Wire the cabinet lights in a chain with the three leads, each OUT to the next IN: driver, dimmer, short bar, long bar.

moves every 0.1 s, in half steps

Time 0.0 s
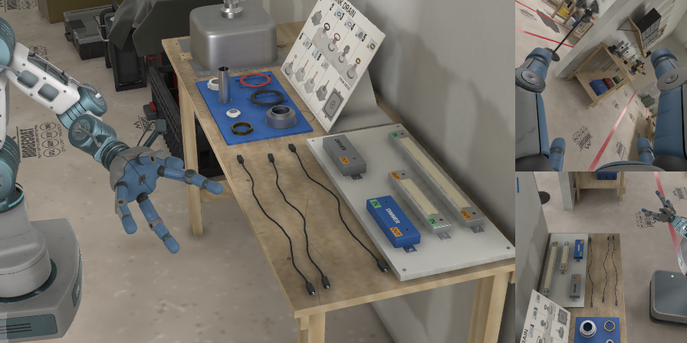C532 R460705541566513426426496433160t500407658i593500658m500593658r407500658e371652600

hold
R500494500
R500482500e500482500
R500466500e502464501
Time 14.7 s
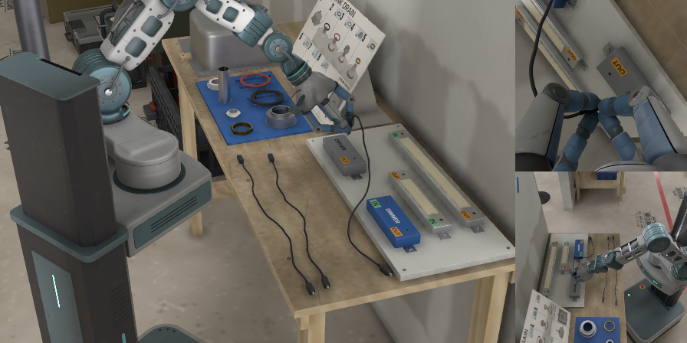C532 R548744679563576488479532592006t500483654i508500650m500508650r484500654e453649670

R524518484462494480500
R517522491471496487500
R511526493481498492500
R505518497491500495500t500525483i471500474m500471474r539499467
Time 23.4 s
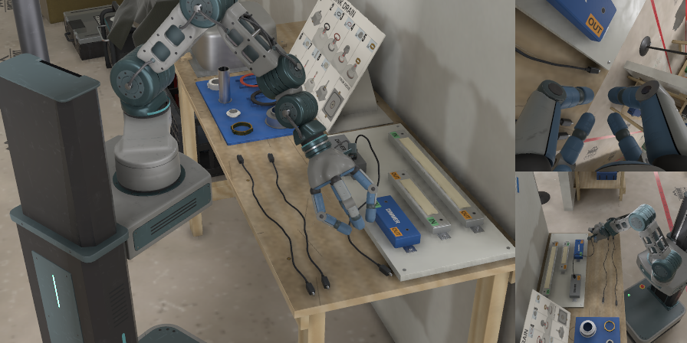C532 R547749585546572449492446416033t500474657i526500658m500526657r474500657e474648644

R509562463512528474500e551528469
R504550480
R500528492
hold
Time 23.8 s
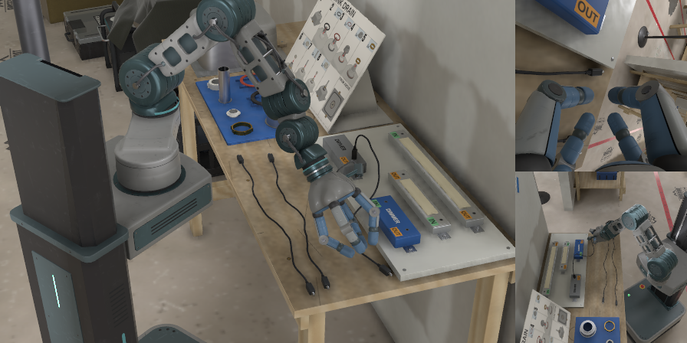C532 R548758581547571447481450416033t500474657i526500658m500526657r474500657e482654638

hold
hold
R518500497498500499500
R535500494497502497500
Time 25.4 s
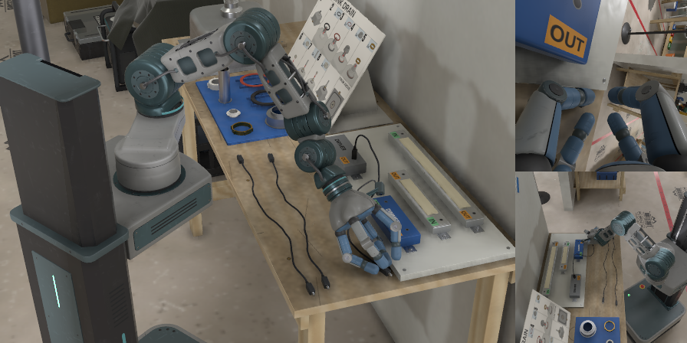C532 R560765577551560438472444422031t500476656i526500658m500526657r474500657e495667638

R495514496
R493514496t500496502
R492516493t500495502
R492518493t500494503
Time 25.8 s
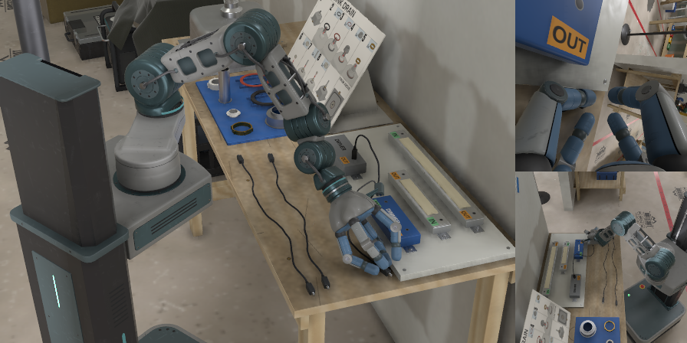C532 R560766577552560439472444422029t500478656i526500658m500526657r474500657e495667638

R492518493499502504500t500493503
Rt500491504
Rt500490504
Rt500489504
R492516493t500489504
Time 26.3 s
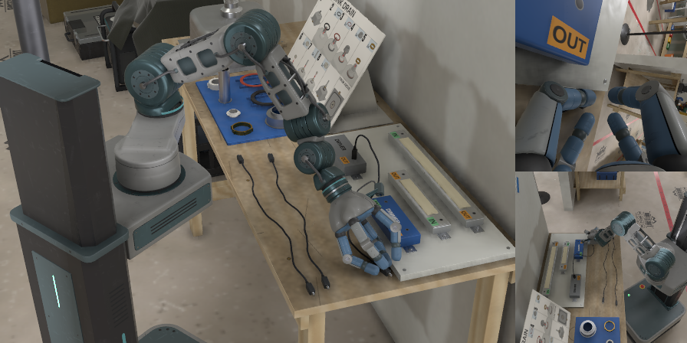C532 R560766577552560438471444422030t500477656i526500658m500526657r474500657e495667638

R493508494t500488504
R494498498
R494494500499498504500t500489504
R496494507499496502500
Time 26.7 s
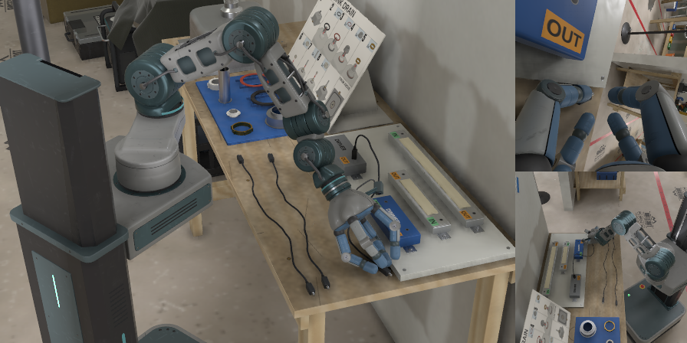C532 R559764576551560439472444422038t500469659i526500658m500526657r474500657e494666638

R496498513499492502500
R497500516498488499500t500498500
R498508512500490500500t500500499
R499512510500494500500t500501499
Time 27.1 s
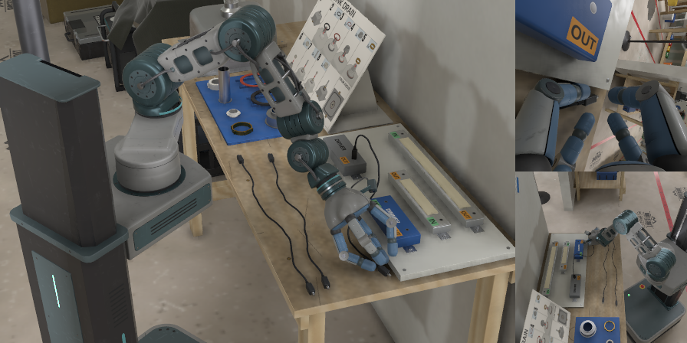C532 R559765579555560442478444421039t500468659i526500658m500526657r474500657e492665638

R501514504t500502499
R499510502500498500500t500503500
R497506497500498500500t500503500
R492504491500496500500
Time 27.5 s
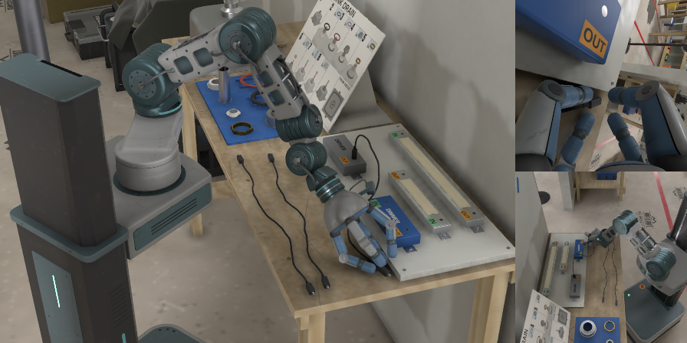C532 R558767580556560443479443420034t500473658i526500658m500526657r474500657e492666637

R491502489500496500500t500501500
R493500489500496500500
R494500492500496500500
R493500494500496500500
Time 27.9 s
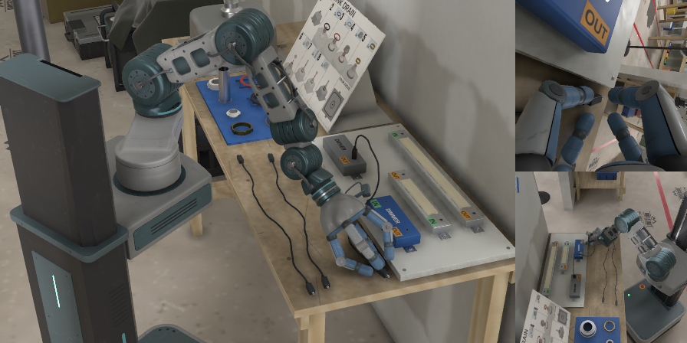C532 R557767578558560445482443420034t500473658i526500658m500526657r474500657e491665634

R497500495500496500500t500500499
hold
R500500500
hold
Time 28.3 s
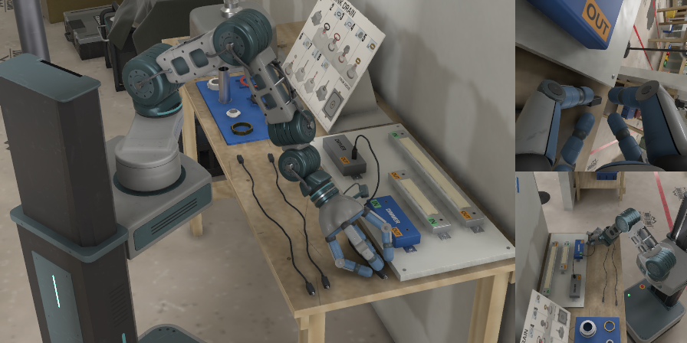C532 R556767577559560445483443419033t500473657i526500658m500526657r474500657e490665633

hold
hold
hold
R505500504500508500500
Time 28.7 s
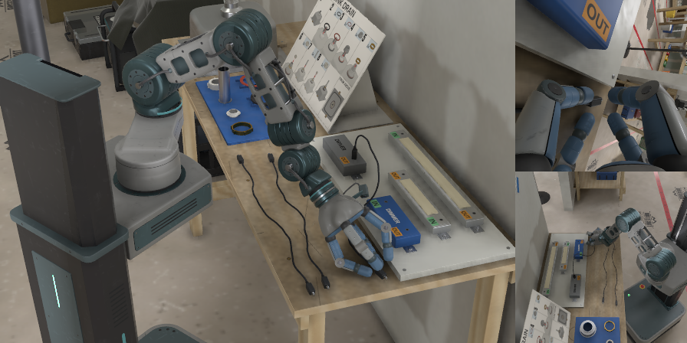C532 R556767577558560445482444419033t500473657i526500658m500526657r474500657e490665633

R509498505500514500500
R512498502499516502500
R510498495500514500500
R507500490500512500500
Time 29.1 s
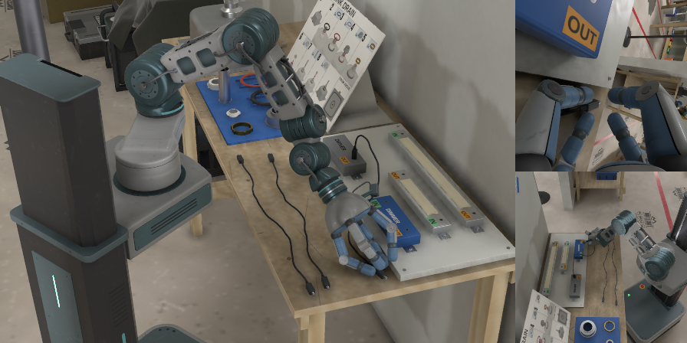C532 R558766577552560439474444422034t500473657i526500658m500526657r474500657e494666637

R505502491500510500500
R502504494500506500500
R501506498
R501506498
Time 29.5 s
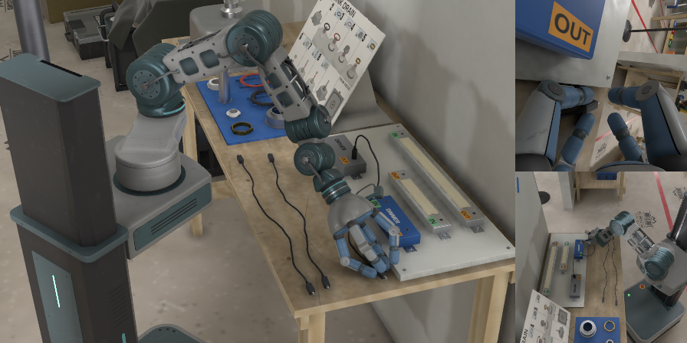C532 R559767576550560437471444423033t500474657i526500658m500526657r474500657e496668638

R500508500
hold
Rt500499501r498500501
hold
Rt500498502r497500501
Rt500498501i499500500r498500501
R498510499t500507497i486500494m500486494r512500495
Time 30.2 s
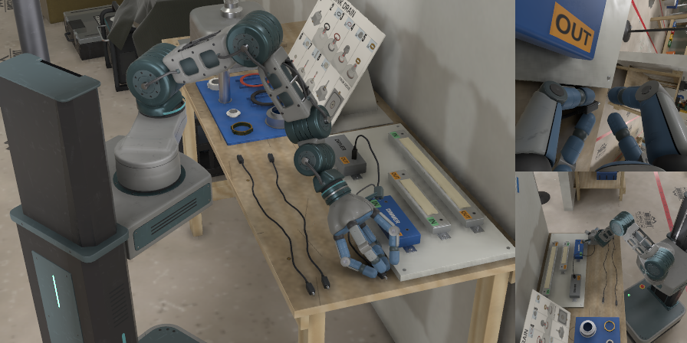C532 R559767576550560437471444423031t500476657i525500657m500526657r476500657e496668638

R496512499t500517491i471500485m500472485r526500486
R496510499t500526484i460500471m500459471r539500472
R498504499t500528480i463500468m500463468r541500465
Rt500527482i469500473m500469473r540500467
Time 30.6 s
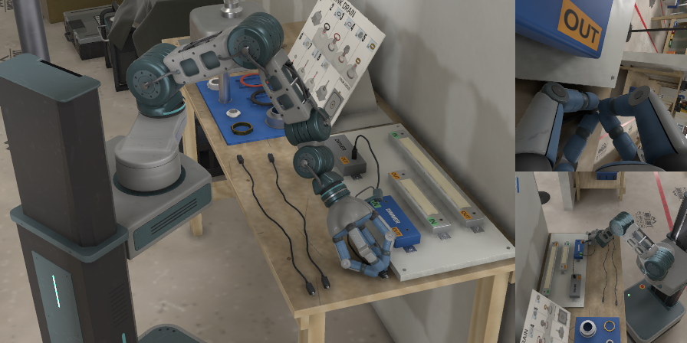C532 R559769576550560437471444423007t500483653i508500649m500508649r484500653e497669638

R500498500t500524484i472500476m500471476r537500470
R499484504502500499500t500519489i478500483m500477483r531500478e484488504
R502466507509502497500t500515492i484500489m500484489r525500484e472470504
R502454515521504494500t500510496i491500495m500491495r517500491
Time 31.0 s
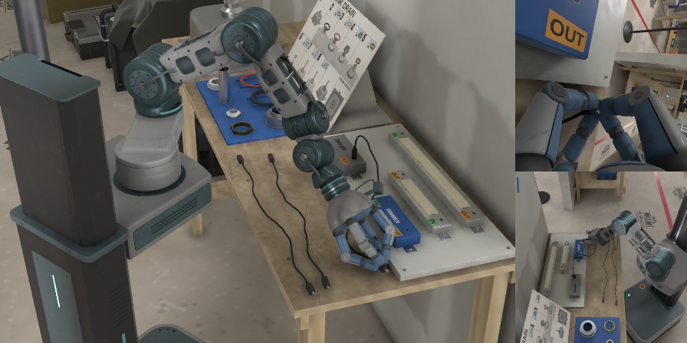C532 R559764577550562440469448420008t500482654i509500650m500509650r483500654e494666638

R503450524534508489500t500511495i489500493m500489493r519500489
R505454533543510488500i489500493
R506456537548512487500t500515492i484500489m500484489r524500485
R506462542552514488500t500519489i479500485m500479485r529500480
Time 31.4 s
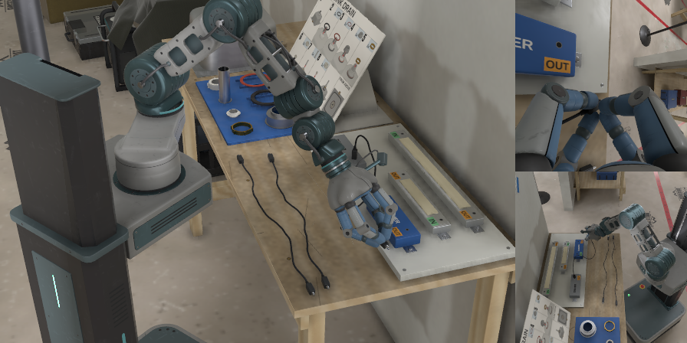C532 R560755585552574457459478412009t500482654i509500650m500509650r483500654e485654638

R506466543553516491500t500522487i475500481m500475481r533500476
R505470545552516495500t500524484i472500476m500472476r536500471
R506474543551518497500t500527481i469500472m500469472r539500466
R508478544552518499500
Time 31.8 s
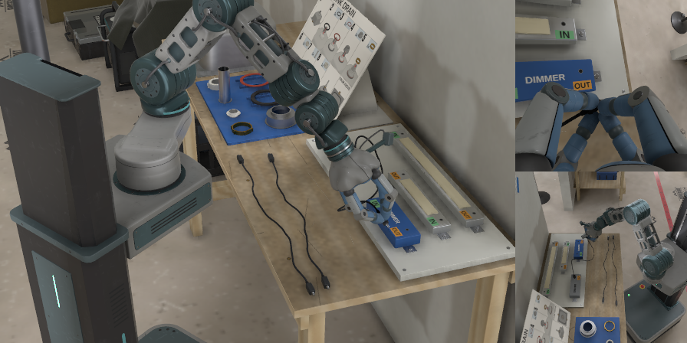C532 R560749595551584481447513416007t500482653i508500650m500509650r484500654e481648636

R509480547552518501500t500526482
R507482546551520503500
R507486546551520505500
R508488544550520509500
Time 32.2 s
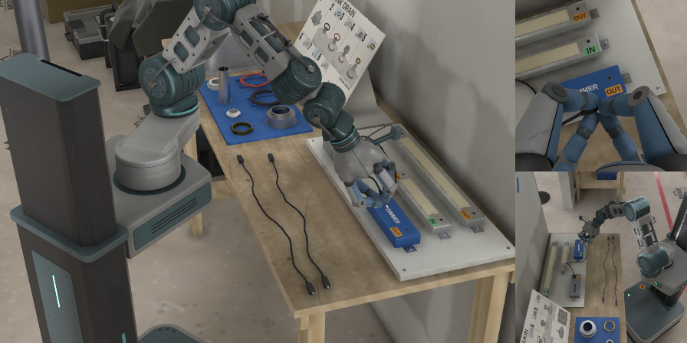C532 R562746606548588505435539435007t500482653i508500650m500509650r484500653e482646633

R508490544551520511500
R507494546550520513500e524514470
R508498544547520516500
R506500542547520518500
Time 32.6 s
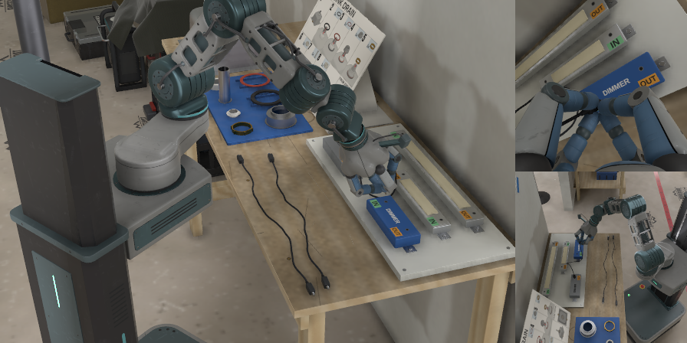C532 R563744616541586529422550462007t500482653i508500650m500509650r484500653e487648628

R507504540546518520500
R506510535544516521500
R505516531539516522500
R505520525528512517500
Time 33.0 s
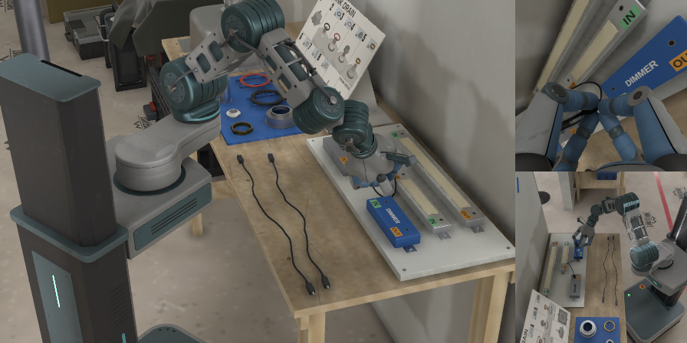C532 R564747624533581549411544487007t500482653i508500650m500509650r484500653e496652619

R502522515518506510500
R500516508509502505500t500524484i472500475m500471475r537499469
R499506502504502501500t500520489i477500482m500477482r531499477
Rt500515493i484500489m500483489r525498484
